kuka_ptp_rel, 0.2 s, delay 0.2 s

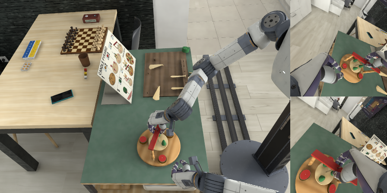R joints 46 18 -50 83 7 -96 77, 639 -164 158, -1 -1 -100, 78 -63 0, 19, tips 16 29 124, 24 63 125, 6 63 125, -10 43 56, -22 42 51. L joints 77 34 -101 78 109 -28 53, 621 37 194, -28 -77 -57, -91 3 41, 0, tips 15 -37 124, 16 -57 126, 6 -44 74, -10 -40 66, -22 -39 59. Torso joints 799. Base. Camera 810 367 1084, -16 -62 -77, -94 34 -9

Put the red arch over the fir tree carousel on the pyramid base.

R: PTP_REL {A1 0.45, A2 -0.16, A3 -0.34, A4 -0.79, A5 0.52, A6 -0.21, A7 0.37}
R: GRIP(4.0)
L: PTP_REL {A1 -0.09, A2 -0.09, A3 0.08, A4 -0.21, A5 0.11, A6 -0.08, A7 -0.17}
